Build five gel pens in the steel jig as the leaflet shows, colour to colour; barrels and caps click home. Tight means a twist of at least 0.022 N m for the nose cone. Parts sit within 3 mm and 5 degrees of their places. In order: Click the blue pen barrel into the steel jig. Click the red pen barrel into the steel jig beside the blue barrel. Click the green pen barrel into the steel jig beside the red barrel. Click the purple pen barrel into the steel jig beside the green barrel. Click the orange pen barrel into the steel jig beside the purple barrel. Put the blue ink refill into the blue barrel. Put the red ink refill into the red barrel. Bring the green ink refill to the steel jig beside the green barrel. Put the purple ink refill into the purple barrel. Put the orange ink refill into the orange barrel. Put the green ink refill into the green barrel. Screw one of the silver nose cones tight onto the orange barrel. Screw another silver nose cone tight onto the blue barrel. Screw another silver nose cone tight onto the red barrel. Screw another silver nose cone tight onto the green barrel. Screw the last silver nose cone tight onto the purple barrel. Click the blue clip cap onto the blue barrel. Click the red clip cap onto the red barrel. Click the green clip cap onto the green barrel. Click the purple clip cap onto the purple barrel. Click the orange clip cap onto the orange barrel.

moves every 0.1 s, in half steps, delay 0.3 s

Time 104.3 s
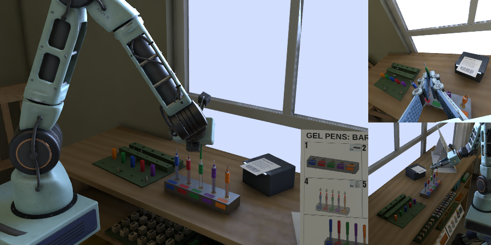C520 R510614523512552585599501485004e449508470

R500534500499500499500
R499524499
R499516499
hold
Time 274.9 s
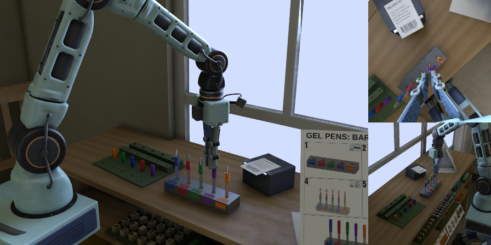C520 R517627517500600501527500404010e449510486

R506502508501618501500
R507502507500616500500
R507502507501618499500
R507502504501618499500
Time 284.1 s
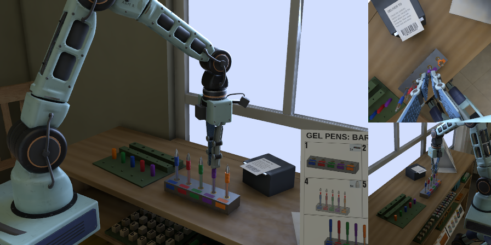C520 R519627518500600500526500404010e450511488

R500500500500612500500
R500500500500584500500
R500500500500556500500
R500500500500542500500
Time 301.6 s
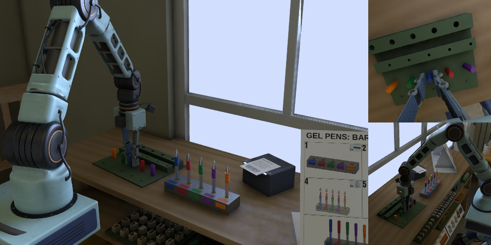C520 R453653577500600499575500433015e432520519

hold
hold
R500490500
R500478500
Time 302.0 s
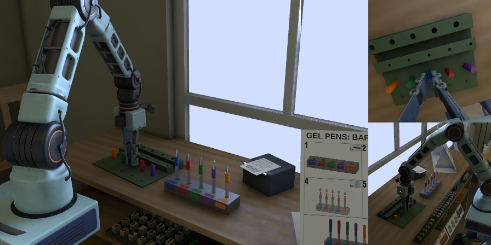C520 R453653577500600500575500433013e432520519

R500460500
R503446497
R512436487
R525434474500500500500
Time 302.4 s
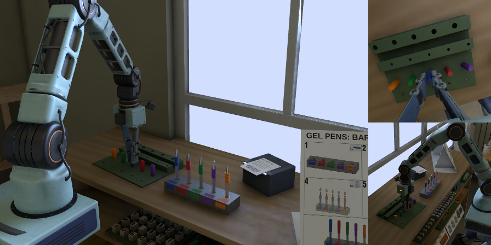C520 R453650577500600500575500433013e432519518

R544436456500498500500
R559440443500496500500
R566444436500494500500
R565448435499492501500
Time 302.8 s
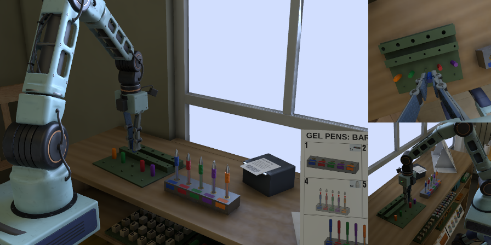C520 R457636573500600500575500434013e431514509

R566448433497492500500
R569448433499492499500
R569454433499492499500
R569462433499494499500
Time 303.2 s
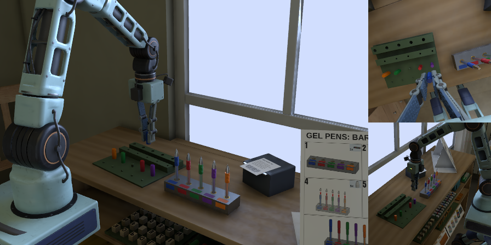C520 R471624559500600501578501437013e432508496

R562482440500496500500
R551502449
R533518468
R515522487
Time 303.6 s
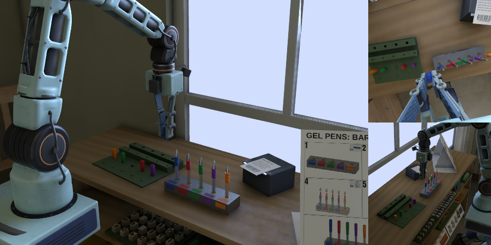C520 R486615545500600501581500442013e432505487

R504516496
hold
R500500500
hold
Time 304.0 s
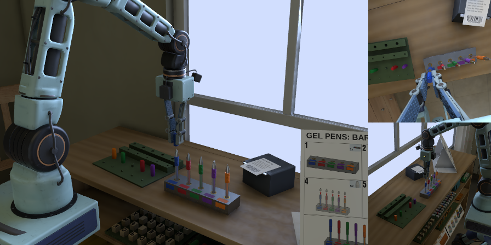C520 R492618539500600501582500442013e435505486

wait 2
R500506500
R501512499
R501518499
R500520500
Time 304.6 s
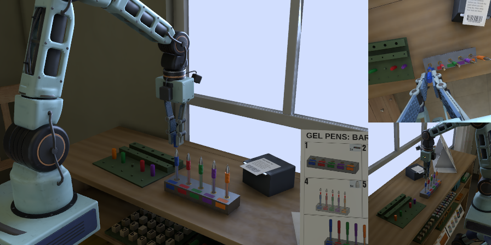C520 R492618539500600501581500442013e435506487

R500522500
R500524500
R499526499
R499526499
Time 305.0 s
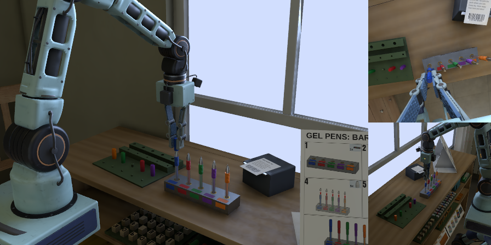C520 R492622538500600501581500442013e436506488

R499522499
R497526497
R497528497
hold
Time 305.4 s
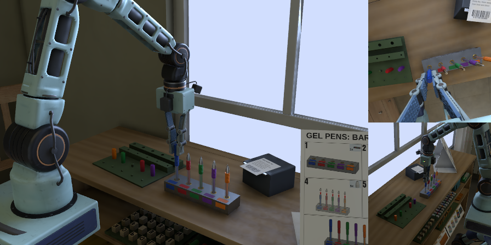C520 R492626538500600501581500442013e437507490

hold
R497512500
R499500501
R500496500
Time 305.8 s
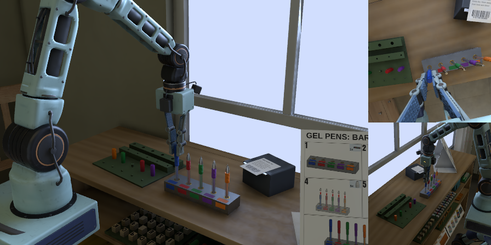C520 R492626538501600502581500442013e437507490

R500496500500500500510
hold
hold
hold
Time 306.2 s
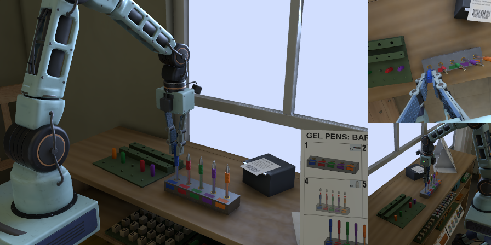C520 R492626538500600501581500442013e437507490

R500498500
R500488500
R500472500
R497450503
R493436507
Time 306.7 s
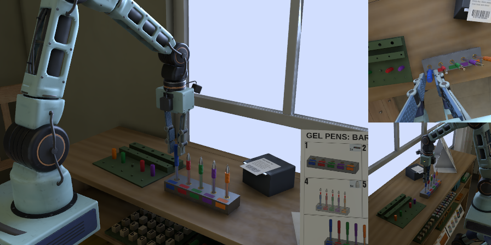C520 R492626538500600501581500442023e437507489

R482446519499502501500
R468470533499504501500
R452504551500504500500
R438534560500506500500
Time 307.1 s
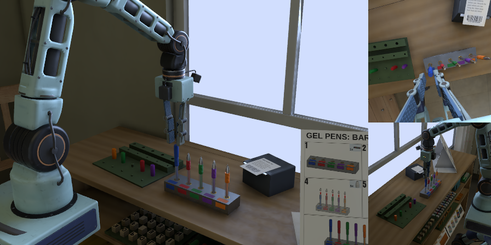C520 R492616539500600501581500442023e434505486

R437556561500508500500
R442568561500508500500
R444572560500506500500
R444572557501506501500
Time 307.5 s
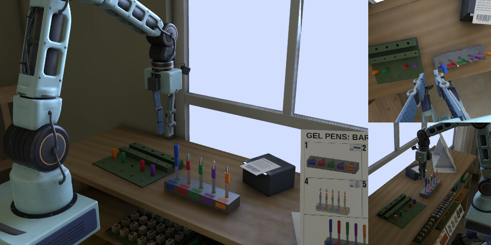C520 R482615549500600500579500439023e432505488

R449570551501506501500
R457566542
R474550528
R488534513
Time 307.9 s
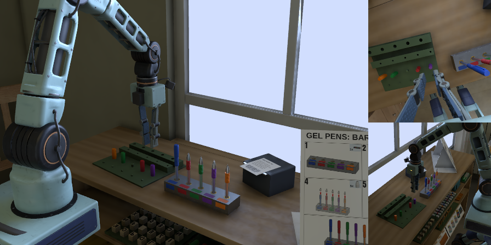C520 R469630562500600500576500435023e433509500

R496516504
hold
R499500499500502500500
hold
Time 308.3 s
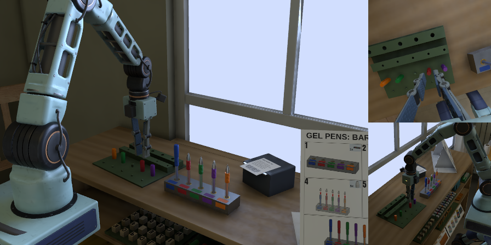C520 R463642568500600500575500434023e434514508

hold
R501510499
R500522500
R500538500
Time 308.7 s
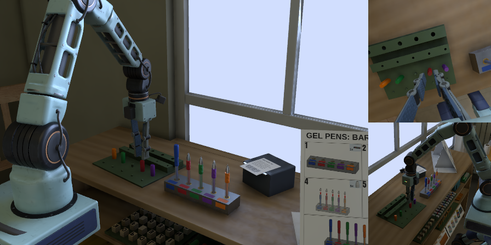C520 R463642568500600500574500433023e434514509

R501546501
R501540501
R500526500
R500510500
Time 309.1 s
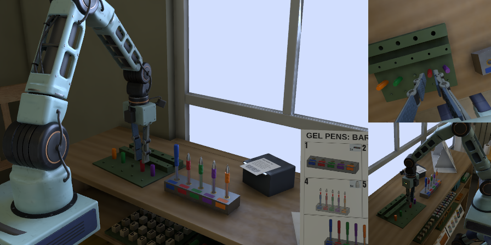C520 R463647568500600500574500433023e435516511

hold
R500500500
R500500500500500500476
hold
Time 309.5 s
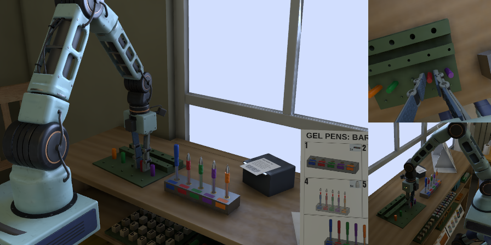C520 R463653568500600500574500433023e437518515

hold
hold
hold
hold
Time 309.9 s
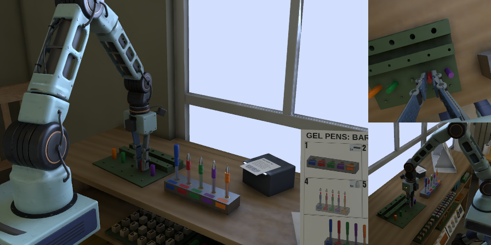C520 R463653568500600500574500433014e437518515

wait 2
R500492500
R500482500
R500464500
R501448499
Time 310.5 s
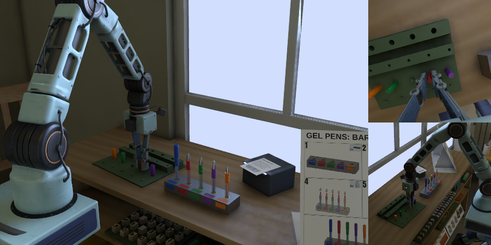C520 R463653568500600500574500433013e437518515

R508434491
R517430483
R532428469500498500500
R546426458500496500500
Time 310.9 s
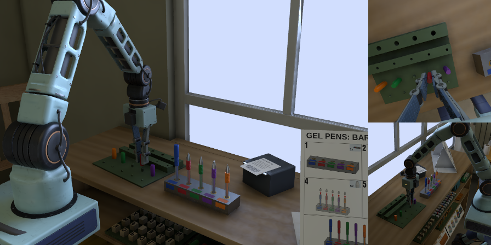C520 R463646568500600500574500433013e435515511

R552428448500496500500
R555432448499494501500
R557436446497494500500
R558440445499494499500
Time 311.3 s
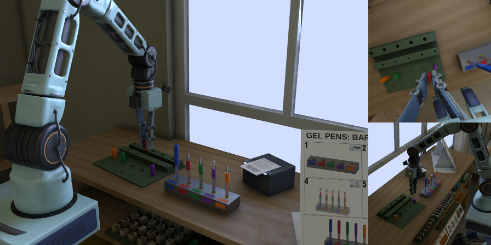C520 R469630562500600501575500434013e433509499

R562452440500492500500
R568466437500492500500
R570484434497494500500
R566500436497496500500
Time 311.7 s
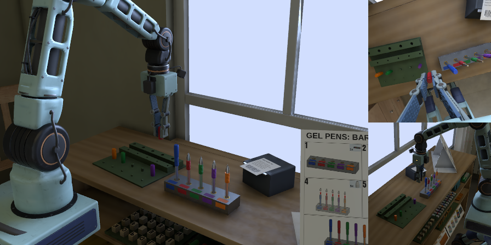C520 R482616550500600501578500438013e432506489

R554518449499498499500
R539532465
R518534484
R507526496
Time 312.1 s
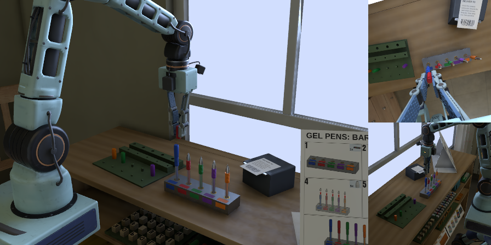C520 R496611536499600500581501442013e435505485

R500514500
hold
hold
hold
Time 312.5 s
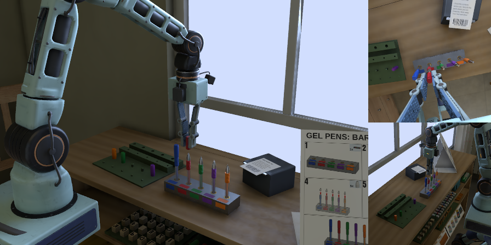C520 R501618532500600500581500442013e438506486

R500506500
R500512500
R500518500500502500500
R499520501
R500522500
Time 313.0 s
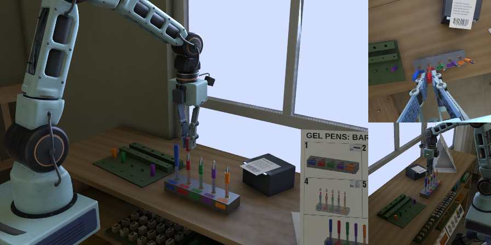C520 R501619532500600500581500442013e438506487

R500526500
R500528500
R499526499
R499522499
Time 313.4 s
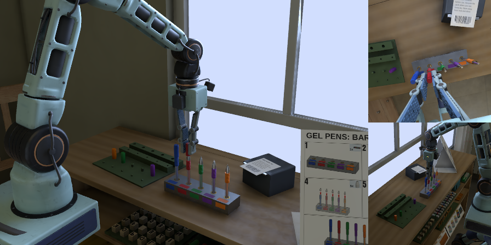C520 R501623532500600500581500441013e440507488

R497526497
R497526497
R497526497
hold
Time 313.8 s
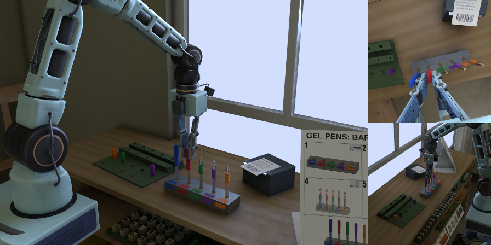C520 R501626532501600501581500441013e441508490

hold
R499512499
R500500500
R500498500
R500498500500502500510
hold
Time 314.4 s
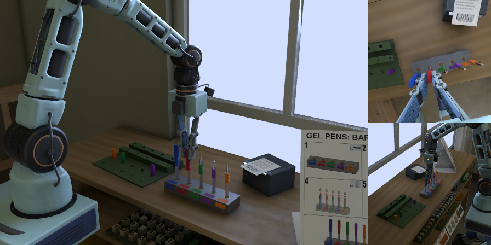C520 R501626532501600501581500441013e441508489

R500498500500500500500
hold
R500496500
R500488500
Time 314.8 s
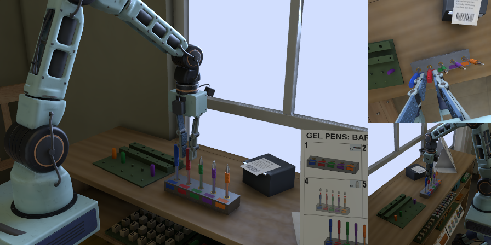C520 R501626532500600500580500440024e441508489

R500476500
R499456501
R494442506
R479448519
